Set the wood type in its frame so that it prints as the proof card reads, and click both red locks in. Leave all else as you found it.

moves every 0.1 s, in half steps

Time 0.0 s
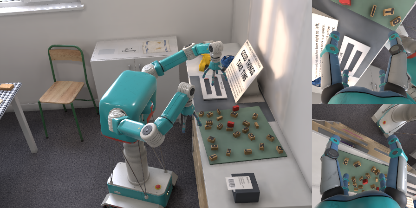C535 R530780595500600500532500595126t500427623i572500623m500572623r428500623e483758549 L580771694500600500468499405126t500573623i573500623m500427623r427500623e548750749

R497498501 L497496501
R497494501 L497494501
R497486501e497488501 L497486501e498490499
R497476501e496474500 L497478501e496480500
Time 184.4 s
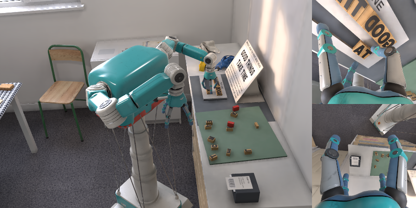C535 R515713523500600501563500578126t500427623i572500623m500572623r428500623e450685501 L578805720500600494600500495047t500530623i591500613m500470623r408500612e515737757

L531472415496522500500i504500497r496500497
L536486394496528500500i504500497
L540494378496534500500
L542496372496536500500r498500498
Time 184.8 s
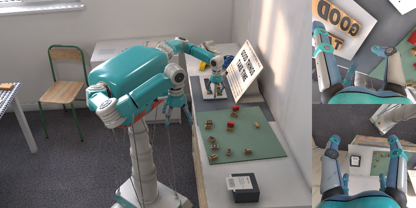C535 R515713523500600501563500578126t500427623i572500623m500572623r428500623e450685501 L585802697498600492597500474048t500531623i595500610m500469623r405500610e533739750

L543496375495534502500
L549496377495534502500e592542419
L553496379496534500500e584548407
L553504392496530500500
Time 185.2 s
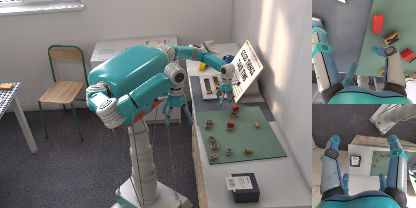C535 R515713523500600501563500578126t500427623i572500623m500572623r428500623e450685501 L596802671494599490587500450049t500531623i596500609m500469623r404500609e554747733

L552512411496526500500
L541516439497518501500
L525516465498512499500
L510508487
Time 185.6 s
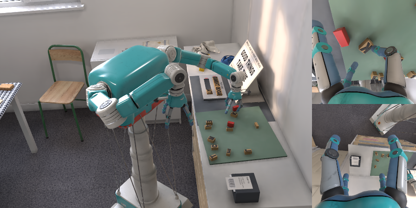C535 R515713523500600501563500578126t500427623i572500623m500572623r428500623e450685501 L605806656491599490578500438049t500531623i596500609m500469623r404500609e563752718

hold
L500496500
hold
hold
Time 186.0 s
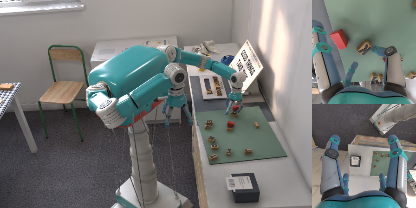C535 R515713523500600501563500578126t500427623i572500623m500572623r428500623e450685501 L605806656492599489578500437049t500531623i596500609m500469623r404500609e564752717

hold
L500508500499498502500
L502520496
L500526496500498500500
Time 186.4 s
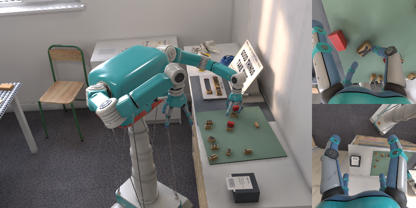C535 R515713523500600501563500578126t500427623i572500623m500572623r428500623e450685501 L606809655491599489579500438049t500531623i596500609m500469623r404500609e563753716

L499526497t500495500m500504500
L498518499m500505500
L499508502t500495500
L499502502t500495500m500505500
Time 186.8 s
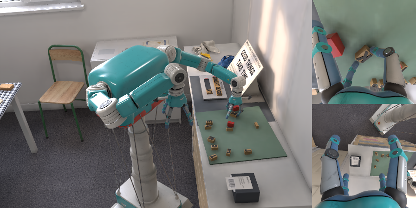C535 R515713523500600501563500578126t500427623i572500623m500572623r428500623e450685501 L606814655491599489579500439040t500527623i596500609m500473623r404500609e563755715

Lt500495500m500505500
Lt500495500m500505500
Lt500498499m500502499
L498486499t500498498i498500502m500504498r502500502
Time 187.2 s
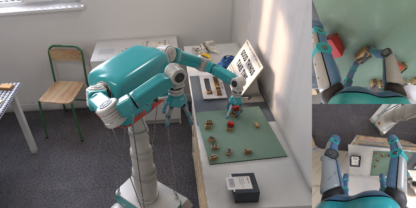C535 R515713523500600501563500578126t500427623i572500623m500572623r428500623e450685501 L606814655491599489579500439035t500524624i596500609m500475624r404500609e563755715

L500474500i497500503r504500503
L499464502r504500504
L499460502m500503499
L499466502r503500502
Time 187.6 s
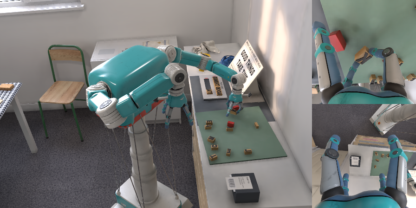C535 R515713523500600501563500578126t500427623i572500623m500572623r428500623e450685501 L606808655492599489579500439035t500524623i593500611m500476623r407500612e564753716

L499476502r501500501
hold
Lr501500501
Lr500500499
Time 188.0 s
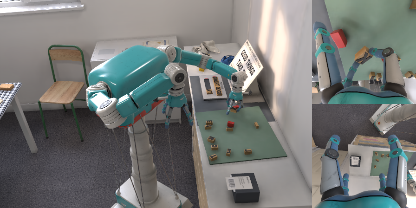C535 R515713523500600501563500578126t500427623i572500623m500572623r428500623e450685501 L606805655491599489579500439035t500524623i593500611m500476623r408500613e564751717

hold
L497494501
L491484511498496499500t500497500r501500501e492500514
L482476527499492497500e482494532
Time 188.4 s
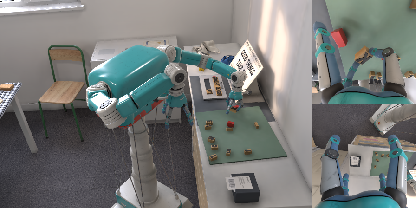C535 R515713523500600501563500578126t500427623i572500623m500572623r428500623e450685501 L605804656492599488580500440035t500524623i593500611m500476623r409500612e564751718

L468478552499486497500
L456482575498482495500
L449490596499476493500
L448494609499472493500e413464596
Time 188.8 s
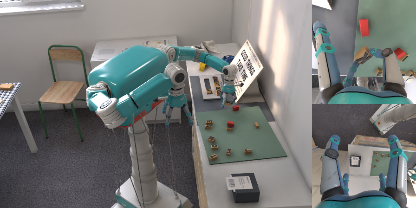C535 R515713523500600501563500578126t500427623i572500623m500572623r428500623e450685501 L597801671497599487587496451035t500524623i593500611m500475623r410500614e553745735

L452496616499472493500
L456498620499472493500
L460498622500472494500
L462498623501472492500
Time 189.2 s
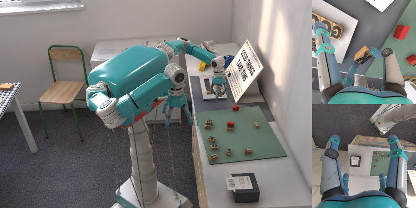C535 R515713523500600501563500578126t500427623i572500623m500572623r428500623e450685501 L588801696506599486595490471035t500524623i593500611m500475623r410500614e530738752

L462502623501472492500
L461508620503472493500
L466516607503474493500
L471520592502478494500e420524499
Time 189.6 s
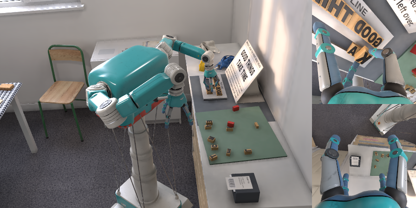C535 R515713523500600501563500578126t500427623i572500623m500572623r428500623e450685501 L580803722515598489598484491035t500524623i593500611m500475623r410500614e507735758

L477518566502484496500e439538490
L484512539501490498500e464524492
L493506517e486508496
L497500503
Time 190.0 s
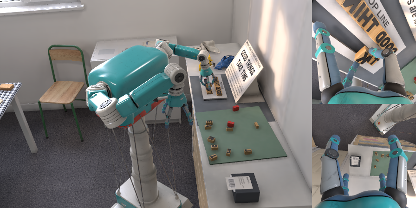C535 R515713523500600501563500578126t500427623i572500623m500572623r428500623e450685501 L577806732518598490598482499035t500524623i593500611m500475623r411500614e498741757

hold
hold
hold
L501508498502502501500
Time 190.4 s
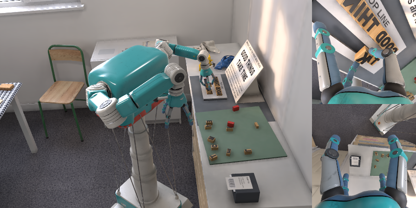C535 R515713523500600501563500578126t500427623i572500623m500572623r428500623e450685501 L577807732517598491598482499035t500524623i593500611m500475623r411500614e498741757

L500520496503502499500
L500522496
L498516499
L497508501
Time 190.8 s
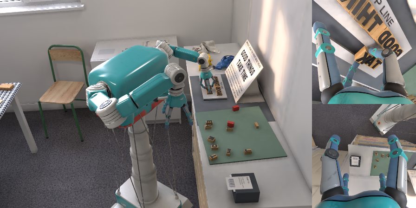C535 R515713523500600501563500578126t500427623i572500623m500572623r428500623e450685501 L577812731518598492598482498035t500524623i593500611m500475623r411500614e499743756

L496502500
L494500500499500502500
L494500500500500506500
L499502502499500517500
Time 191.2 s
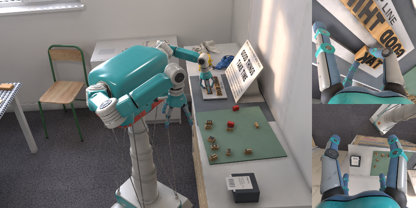C535 R515713523500600501563500578126t500427623i572500623m500572623r428500623e450685501 L576812731515599491599485498035t500525624i593500611m500476623r411500614e499743756

L504506500501500524500m500502500
L507506499502500522500m500501500
L505504498499500517500t500496498
L503500493
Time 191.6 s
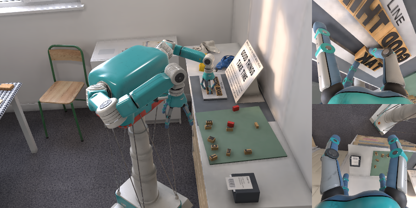C535 R515713523500600501563500578126t500427623i572500623m500572623r428500623e450685501 L577814731500600491600500498035t500524623i593500611m500476623r411500614e509742756

L500498489
L499500491m500503499
L499502497
hold
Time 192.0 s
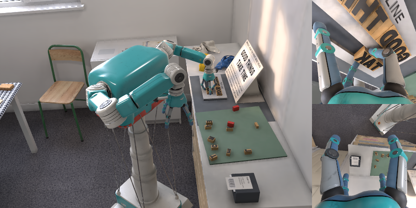C535 R515713523500600501563500578126t500427623i572500623m500572623r428500623e450685501 L577814729500600491600500498035t500524623i593500611m500476623r411500614e510743755

hold
Lt500498500m500502500
L500496500t500499500m500501500
L500494500t500501500m500499500
L500490500t500502500m500498500
